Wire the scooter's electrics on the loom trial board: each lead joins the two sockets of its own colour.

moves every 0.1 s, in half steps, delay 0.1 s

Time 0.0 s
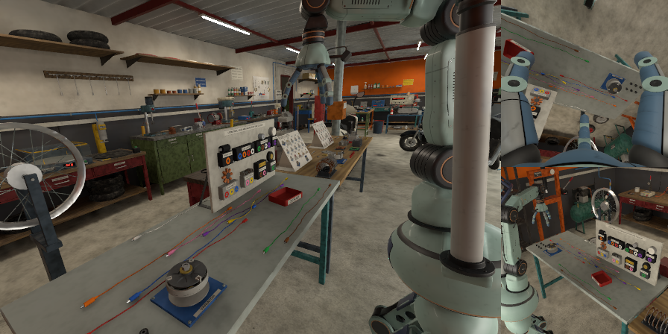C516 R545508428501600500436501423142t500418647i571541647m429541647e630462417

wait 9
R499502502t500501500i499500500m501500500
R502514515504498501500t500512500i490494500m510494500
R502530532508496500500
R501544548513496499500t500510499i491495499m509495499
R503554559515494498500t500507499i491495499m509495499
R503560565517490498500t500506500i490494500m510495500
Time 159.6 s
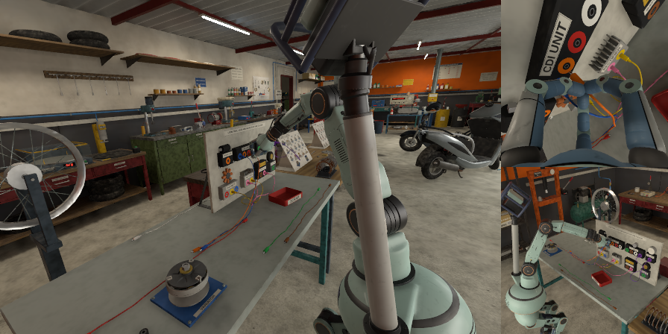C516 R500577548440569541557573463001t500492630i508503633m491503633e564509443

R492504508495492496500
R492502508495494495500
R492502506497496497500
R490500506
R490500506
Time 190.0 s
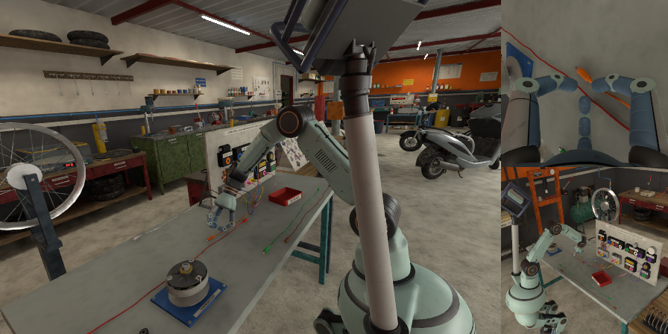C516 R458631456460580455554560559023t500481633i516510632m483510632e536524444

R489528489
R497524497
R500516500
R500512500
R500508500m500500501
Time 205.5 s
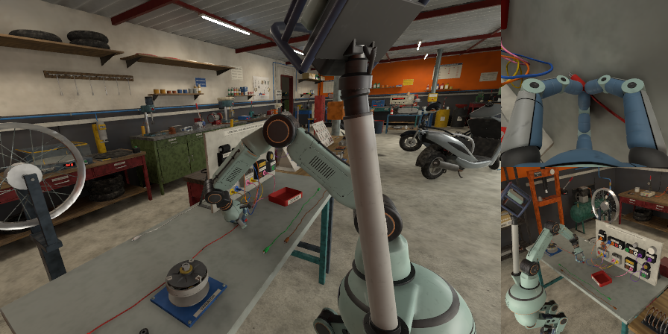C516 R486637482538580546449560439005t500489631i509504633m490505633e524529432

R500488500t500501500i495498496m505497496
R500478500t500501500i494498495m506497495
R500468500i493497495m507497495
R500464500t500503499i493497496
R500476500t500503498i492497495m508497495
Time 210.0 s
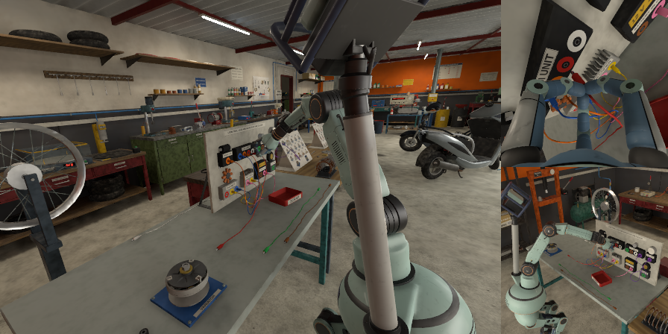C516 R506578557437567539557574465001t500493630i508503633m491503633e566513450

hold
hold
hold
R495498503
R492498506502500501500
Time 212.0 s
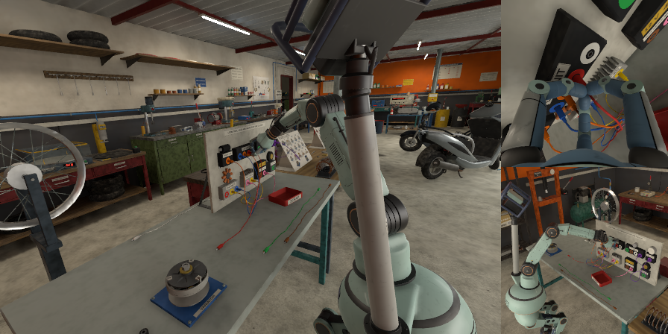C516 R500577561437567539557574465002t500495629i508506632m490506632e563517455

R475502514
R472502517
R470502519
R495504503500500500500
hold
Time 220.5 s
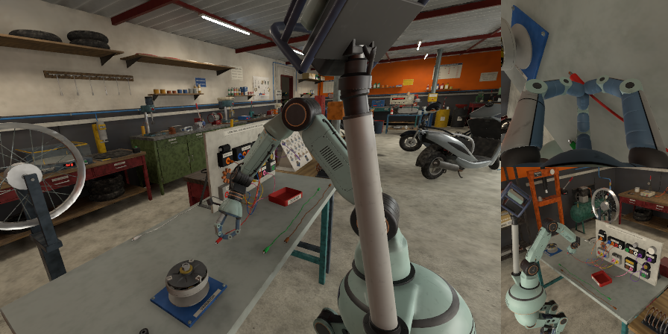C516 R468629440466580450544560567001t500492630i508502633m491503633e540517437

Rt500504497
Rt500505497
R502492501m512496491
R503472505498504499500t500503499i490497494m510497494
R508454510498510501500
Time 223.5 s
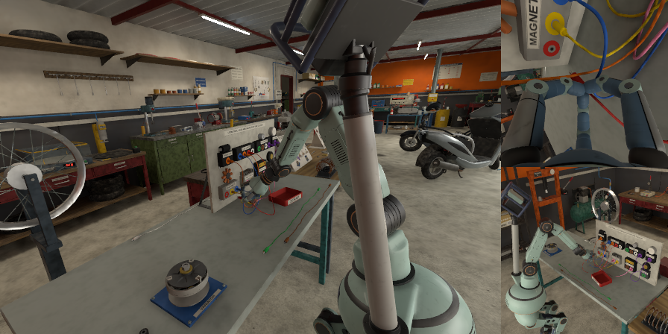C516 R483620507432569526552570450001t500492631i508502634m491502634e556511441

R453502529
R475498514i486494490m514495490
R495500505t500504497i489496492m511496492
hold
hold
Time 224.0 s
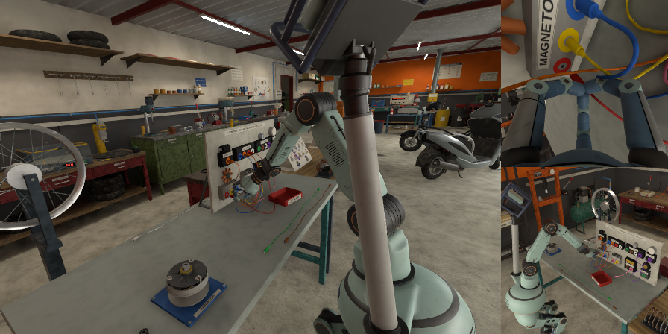C516 R477620511432568526551570451001t500492631i508502634m491502634e553514444

hold
R498498499
R495498503
R493496504501498502500
R490496506
R490498506500498500500
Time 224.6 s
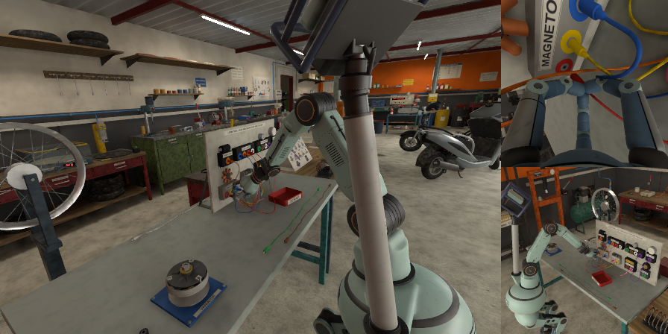C516 R475620511431568526551571452001t500492631i508502634m491502634e553514444

R490500506500498500500
R490500506
R490498506
R490500506
R490500508i488495492
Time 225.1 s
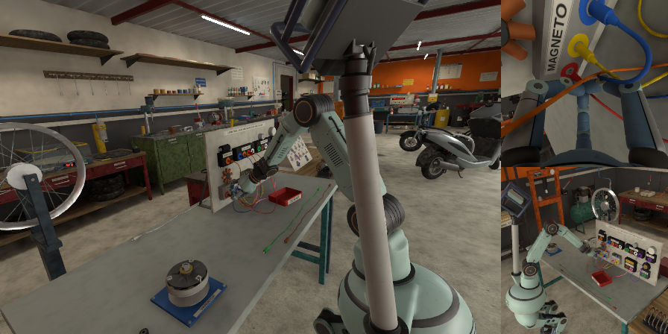C516 R473619513431568526552571452001t500493631i508503634m491503634e551516446

R487498509t500505497i487495491m513495491
R485498510i486494490m514494490
R483500508t500505496i486493489m514494489
R481500509m514493489
R480500513
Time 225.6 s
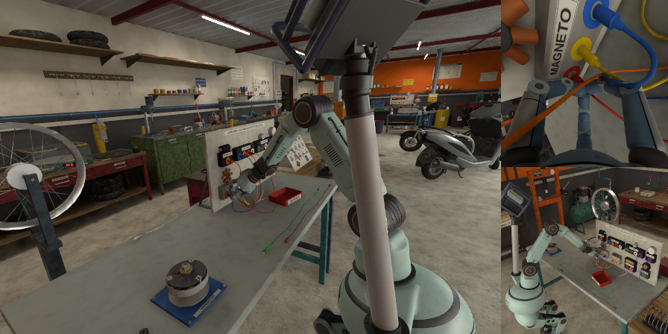C516 R471619514431568526552571452001t500494631i508504634m491504634e551517446

R482500512
R478502513
R474502514
R471502517t500504498
R468504518
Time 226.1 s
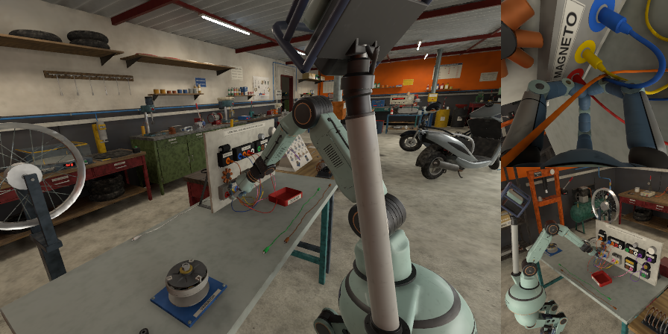C516 R470619515431568526552571452002t500496629i509506632m491506632e550517447

R496504501t500500501i489492495m511492495
R498506501t500497502i492492497m509493497
Rt500499500i491494495
hold
Rm510495495
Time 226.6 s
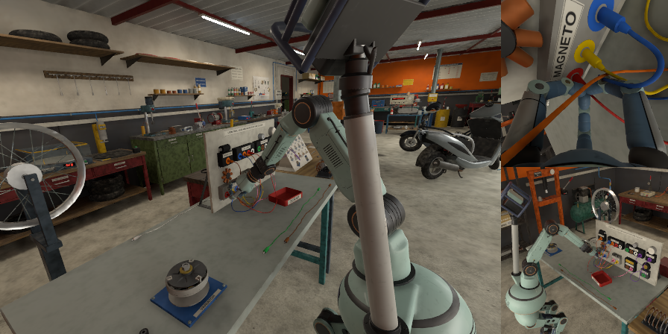C516 R471619515431568526552571452001t500494630i508505633m491505633e550517446

Rt500501499i490494494m510495494
R495504503t500502499i489494494m511494494
R503504497i489493493m512494493
R505504495t500503498i488494492m512494492
Rt500505497i487494491m513495491
Rt500506496i487494490m514495490
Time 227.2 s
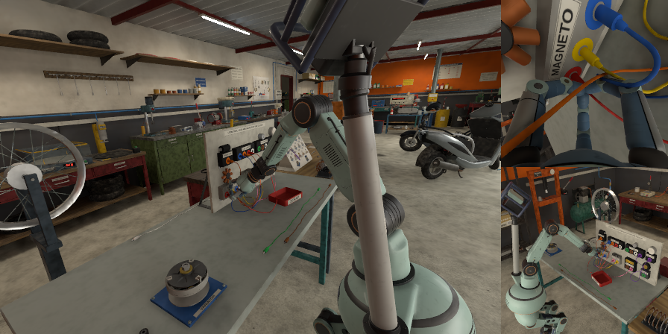C516 R472619514431567526552571452001t500492631i508502634m491502634e551516446

R502500499i486494489m514495489
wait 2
R501500498t500505496i488495490m512496490
R500500500t500498499i496500494m505500494
R502500499t500491501i505505498m496505498
R507498496t500489502i508507499m492507499
R519494491i509508501m491508501
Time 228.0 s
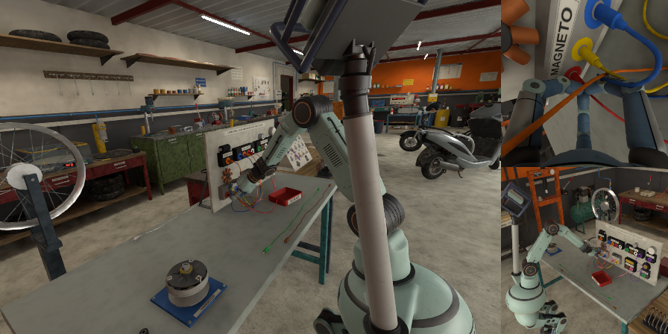C516 R472619514431568526552571452011t500485632i511506632m489506632e551516446

R529490485i508506501m494504501
R544486475501498498500i506504500m498501500
R559484464501494498500i503502500
R571482453503486497500i499499500
R577484444506478493500
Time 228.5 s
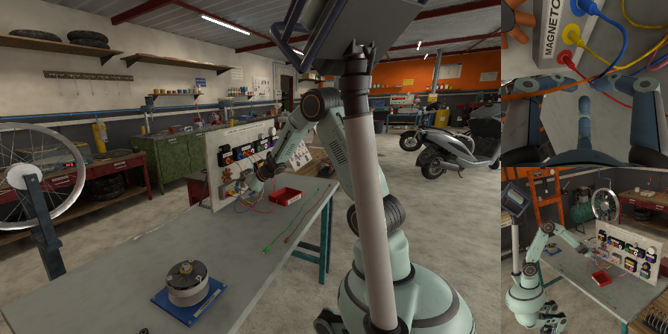C516 R486615505431568523555571456024t500481633i519512632m483509633e559509438

R574488441510472492500i498498500
R567492444511468491500
R558494447511468491500
R553496450510466492500
R546498454508466492500
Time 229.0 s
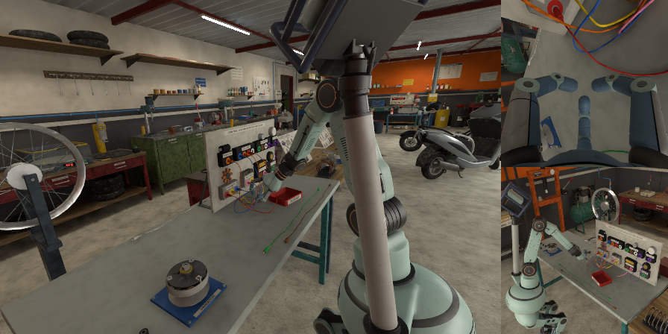C516 R503612490430571511568570481023t500481633i517510632m483509633e567503429

R543500458508464492500
R538500461508466492500
R536502460506464491500
R533502461506464493500
R533502463506466493500
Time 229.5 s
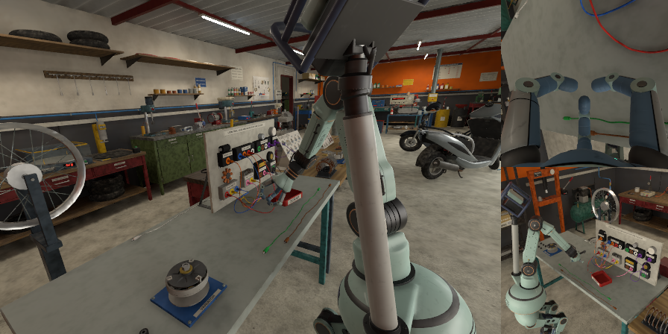C516 R515613477435575493574566513023t500481633i517510632m483509633e570501425

R533502463506466493500
R530502465504466495500
R528504464504464495500
R528504464504464495500
R528506464502464494500
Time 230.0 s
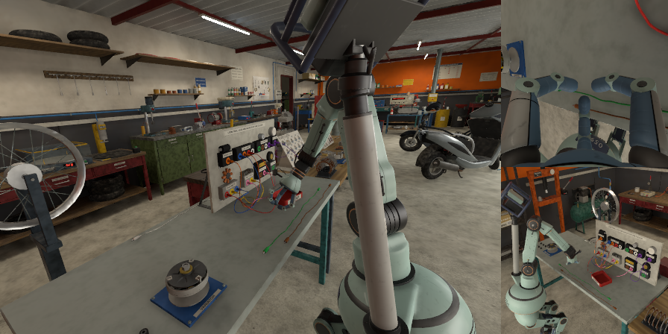C516 R523613468442578477569562537023t500481633i517510632m483509633e571501423

R528508466500464494500
R525510468499464496500
R523510467499466496500
R526512466497464495500
R525516468497464497500
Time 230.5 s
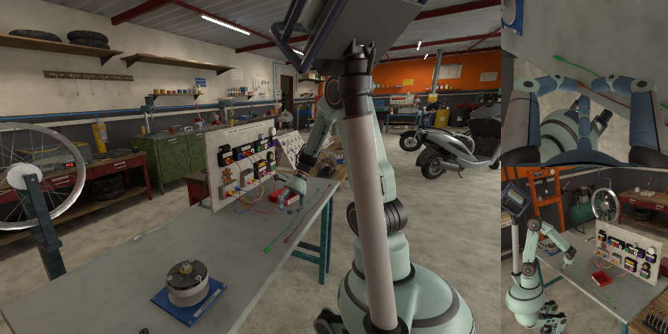C516 R531616458456580460556559558023t500481633i517510632m483509633e570501425

R521526470497466497500
R516534471495470496500
R508542477497480497500
R502542486
R500528494500498500500
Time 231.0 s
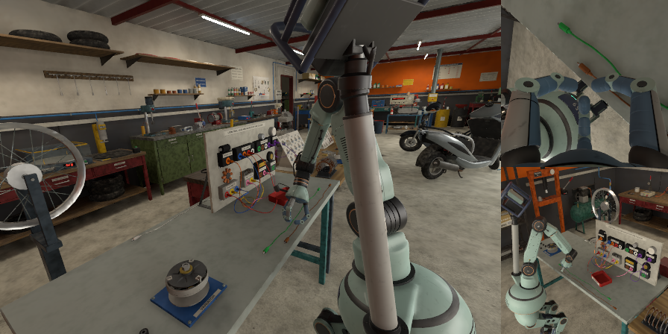C516 R535625451468580449543560567023t500481633i517510632m483509633e567504433

hold
hold
hold
R492512490
R485526479
R482530476501498498500
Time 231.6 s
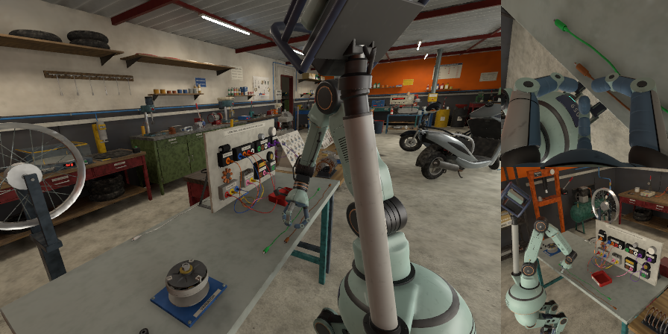C516 R534628449468580449542560567023t500481633i517510632m483509633e566505435

R484528477
R489526487
R497522497
R500518500
R500512500
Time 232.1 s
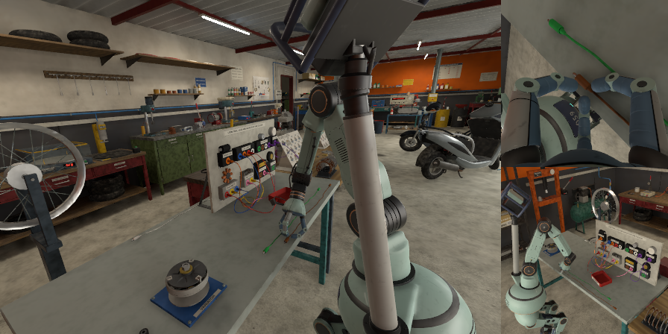C516 R531636446469580449542560568023t500481633i517509632m483509633e562508439

hold
R501504498
Ri499501501
hold
Ri499502501
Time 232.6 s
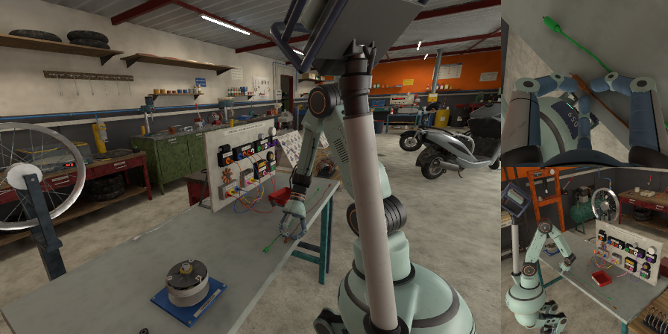C516 R531636446469580449542560568022t500481633i517508632m483509632e562508439

Rt500505500i495499501m504498501
Ri495499500m504498500
R501504498t500505500i495498500m505498500
Rt500504500i495498500m505498500
R498504499498500501500t500504500i495498500m505498500
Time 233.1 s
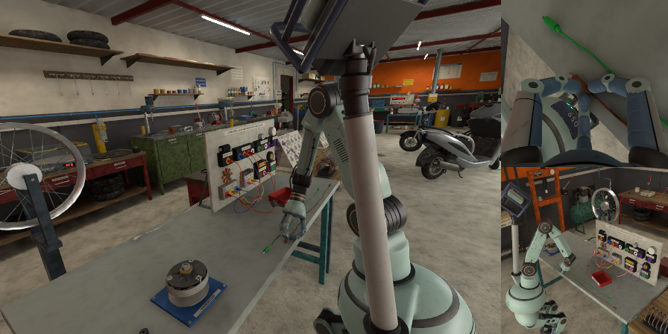C516 R531636446469580449542560568011t500487633i512506633m487506633e562508439

R498506499t500502500i495498500m505498500
Rt500499500i495498500m505498500
Ri499500499m505498500
Rt500503498i495499496m505499497
Rt500505498i495499496m505500496
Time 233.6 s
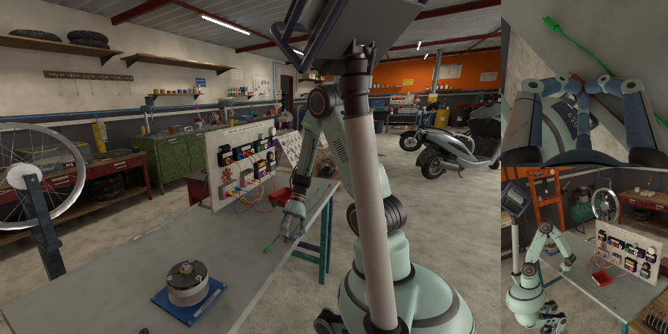C516 R531637446468580449542560568006t500487632i509504633m491503634e562509440

hold
R499500498t500503499
R501496498i495498497m505499496
R500488500
R500478500i493497495m507497494
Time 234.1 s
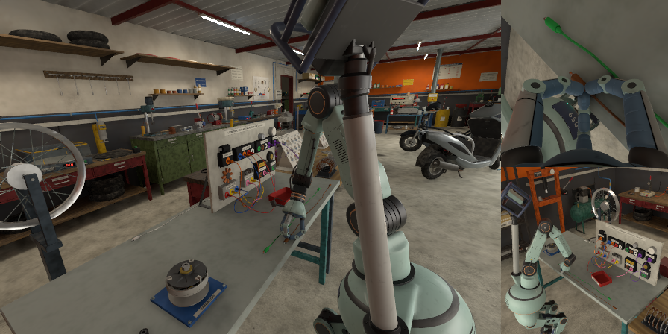C516 R531635446468580448542561568004t500490631i509504633m491504633e563508439

R500468500t500503499i492497495m507497495
R500464500t500501500i494498496m505498497
R500476500t500501500i493498496m507498496
Rt500502499i492497495m508497495
Ri491497494m509497495
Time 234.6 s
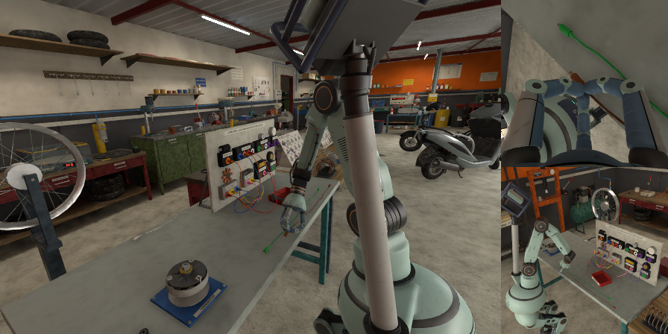C516 R531629446468580449542560568002t500492630i509503633m491503632e565505434

R500500500t500503499
R500496500
R501476504500502500500
R500458515500506500500i490497494
R498452537504516499500
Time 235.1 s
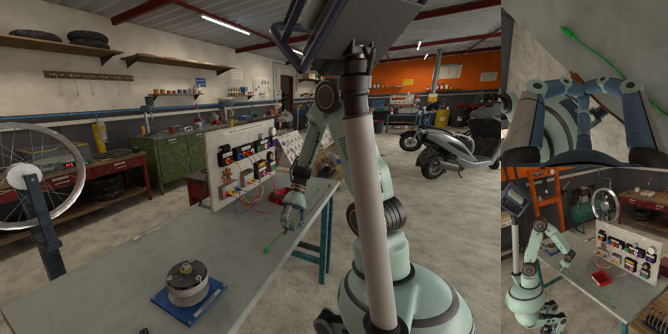C516 R531624447467580449543560567002t500492630i509503633m491503633e567503430

R496454561508526500500m509497494
R495462579508532500500
R495472588508536500500t500503498i490496493m510496493
R495478596508536502500
R495480596508534502500t500504498i489496492m511496493
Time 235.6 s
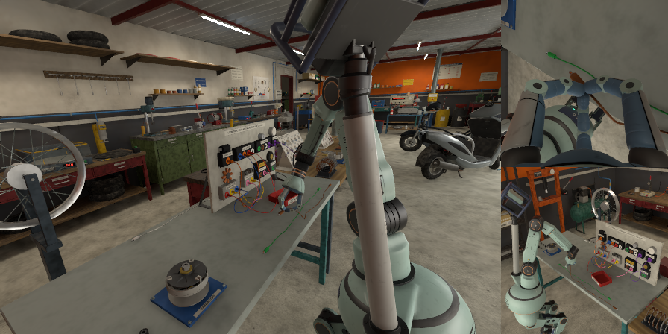C516 R529614472453583469563556554001t500492630i509503633m491503633e570502428

R494482598508536502500t500505497i488495491m512495491
R495484600507536504500i487495491
R498488599505534504500t500505497m513495491
R499490601505534505500i487495490
R502494600503536505500
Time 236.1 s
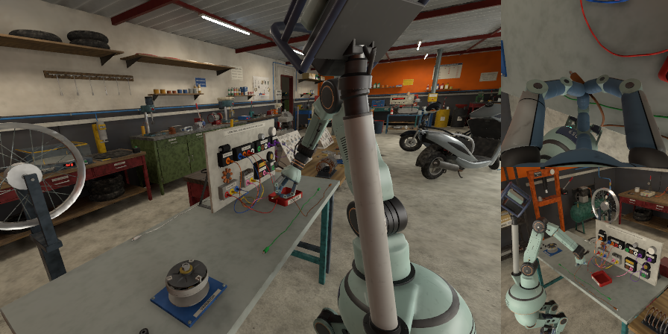C516 R528611497445582488575556535001t500492631i509502633m491503633e570505437

R506496599503536505500
R510498600502536507500
R512500601500536508500
R517504596498536508500
R520508595498536508500
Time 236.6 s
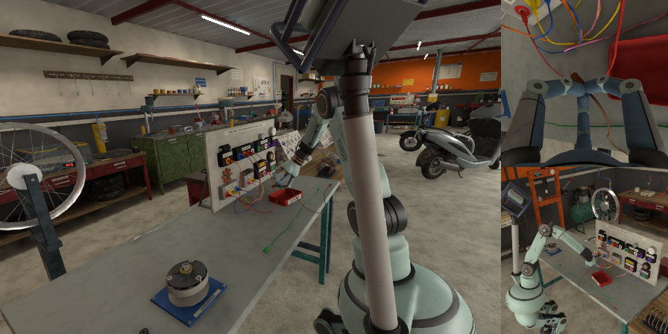C516 R530611525439579507579560508001t500493631i509502633m491503633e571511449

R523510589498536508500
R528512588497536510500
R528516588497534510500
R527518592497534510500
R519518596497534510500
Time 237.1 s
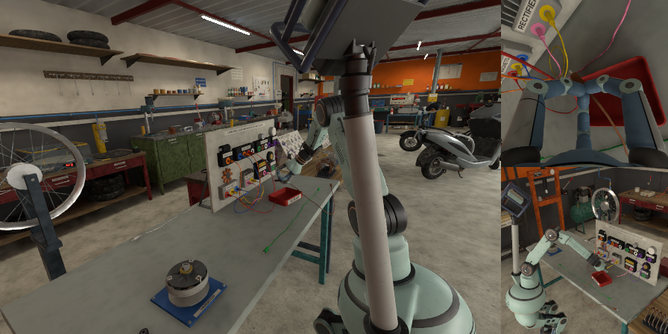C516 R537614551438575524572566480001t500493631i509502633m492503633e574520463

R507518595497532510500
R488518596497528510500
R470518594499522510500
R451514580500514506500
R440510562501508504500
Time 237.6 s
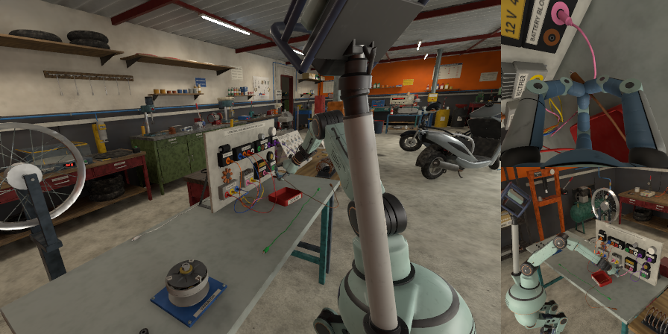C516 R531619578439571536560571463001t500493631i509502633m492503633e573534476

R440508546501504502500
R452506531504502501500
R473502515
R489500503
hold
